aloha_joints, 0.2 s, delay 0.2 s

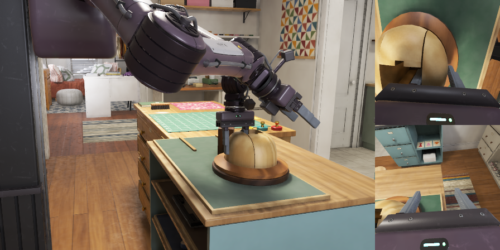R joints 24 53 -46 114 -17 -56 -100, 579 -188 220, 78 -1 -63, -2 -100 0, 81. L joints 81 12 -112 73 -59 1 -118, 500 33 86, -1 -12 -99, -100 2 1, 48. Torso joints 904. Base. Camera 51 -925 382, 29 94 -20, 96 -29 1
[1.415, 0.214, -1.955, 1.280, -1.034, 0.025, -2.067, 0.44, 0.416, 0.923, -0.794, 1.990, -0.292, -0.977, -1.752, 0.73, 0.904, 0.000, 0.000, 0.000]

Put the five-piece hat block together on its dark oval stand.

[1.414, 0.213, -1.956, 1.277, -1.033, 0.025, -2.068, 0.56, 0.417, 0.922, -0.794, 1.989, -0.292, -0.977, -1.753, 0.73, 0.904, 0.000, 0.000, 0.000]
